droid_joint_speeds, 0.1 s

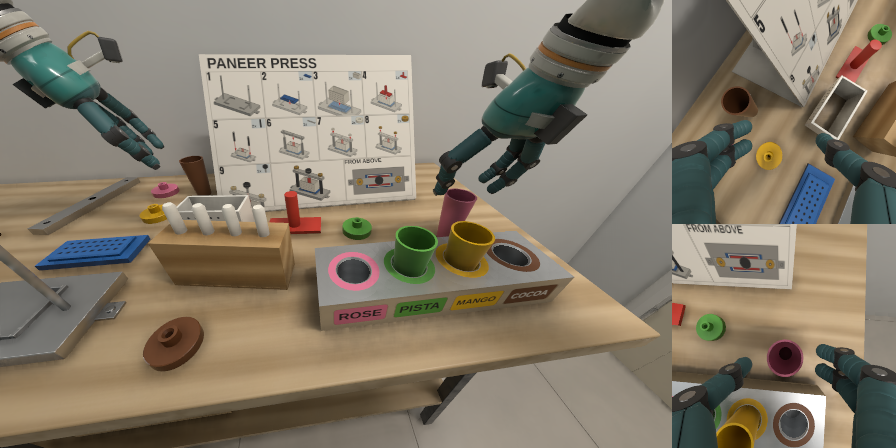R joints 67 33 -48 90 58 -85 114, 545 -45 109, 29 21 -93, 59 -81 0, 69, tips 0 -44 145, 12 43 147, -12 42 146. L joints 21 101 -28 103 -72 48 -117, 430 458 132, 37 -24 -90, -58 -81 -2, 69, tips 0 44 145, 12 -42 146, -12 -43 146. Torso joints 484. Base. Head 21 36. Camera 190 31 255, 76 29 -59, 35 -94 0

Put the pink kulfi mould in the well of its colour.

[0.00, 0.01, 0.00, 0.00, 0.00, 0.00, -0.01, 0.45, 0.000, 0.000, 0.000, 0.000, 0.000, 0.000, 0.000, 0.000, 0.000, 0.84, -0.84, -0.17, -0.90, -0.46, 0.72, -0.05, 0.45, 0.000, 0.000, 0.000, 0.000, 0.000, 0.000, 0.000, 0.000, 0.000, 0.000, 0.000, 0.000, 0.00, 0.00, 0.00]
